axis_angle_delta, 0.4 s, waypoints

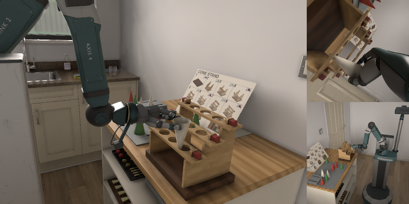R -42 -500 212, -70 -70 -14, 70 -71 0, 29, tips 15 16 124, 15 77 125, 7 44 71. Base. Camera -538 -133 473, 83 -46 -31, -48 -88 4

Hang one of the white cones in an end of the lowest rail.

position: -0.3 -0.4 -1.2; rotation: -0.46 -0.86 -0.23 0.2; gripper: 2.7; thumb: 0.0 0.1 0.0; index: 0.0 -0.1 0.0; middle: 0.0 0.0 0.0
base: 0.0 0.0 0.0
